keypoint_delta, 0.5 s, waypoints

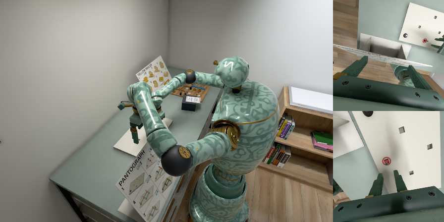R -63 834 887, 0 100 0, -85 0 52, 30. L -99 592 585, 0 100 0, 42 0 91, 110. Base. Camera 937, 0 63 78, 100 -1 0

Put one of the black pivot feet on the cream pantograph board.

R558472619477500480525500520 L500500501501499500501500500 B500500500
